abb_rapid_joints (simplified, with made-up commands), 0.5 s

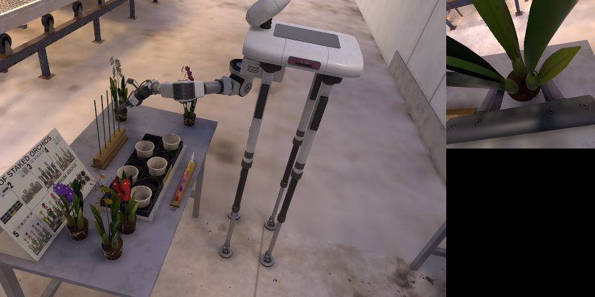R joints -58 101 112 113 145 50 -90, 855 67 93, 76 8 -65, 10 -100 0, 58. Torso joints 678. Base. Camera 119 1569 1107, 8 -79 -61, -97 -19 13
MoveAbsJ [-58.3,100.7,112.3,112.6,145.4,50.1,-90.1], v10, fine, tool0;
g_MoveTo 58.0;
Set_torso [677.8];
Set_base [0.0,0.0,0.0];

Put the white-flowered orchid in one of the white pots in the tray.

MoveAbsJ [-54.3,108.8,107.3,107.6,128.4,40.0,-74.5], v200, fine, tool0;
g_MoveTo 48.7;
Set_torso [676.3];
Set_base [0.0,0.2,0.0];
